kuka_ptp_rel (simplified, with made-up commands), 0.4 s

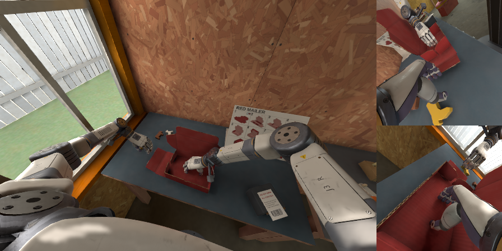R joints 81 -2 -144 74 4 11 78, 441 83 17, 0 1 -100, -8 100 1, 65, tips 15 7 124, 21 87 125, 4 86 125, -12 87 122, -27 89 109. L joints 36 55 -52 55 115 -77 -111, 470 419 56, -1 -10 -100, 1 100 -10, 47, tips 15 -16 124, 21 -78 125, 4 -78 125, -12 -79 122, -28 -81 109. Torso joints 836. Camera 123 21 749, 67 20 -72, 28 -96 0

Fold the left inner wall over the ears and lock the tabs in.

R: GRIP(64.7)
L: PTP_REL {A1 0.18, A2 -2.50, A3 0.01, A4 -4.58, A5 -0.70, A6 -0.60, A7 -3.11}
L: GRIP(47.3)
